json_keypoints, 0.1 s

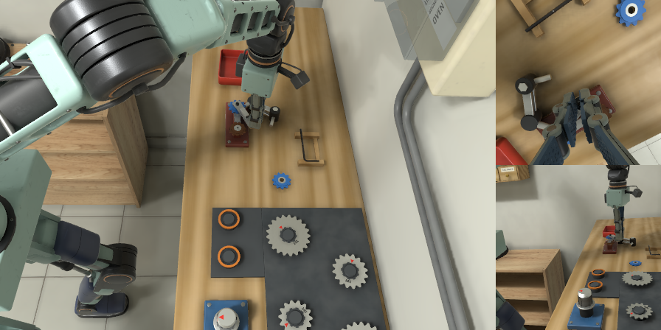R 511 318 71, 0 0 -100, -29 -96 0, 7. Base. Camera 440 -264 769, 6 55 -84, 100 -2 6
{"arm": {"points": [511.4, 318.4, 191.3, 514.8, 331.0, 71.2, 507.1, 305.3, 71.3]}, "base": [0.0, 0.0, 0.000]}

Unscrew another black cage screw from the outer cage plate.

{"arm": {"points": [521.6, 327.8, 189.1, 524.2, 337.6, 69.1, 520.1, 318.0, 69.1]}, "base": [-0.1, -0.1, 0.000]}
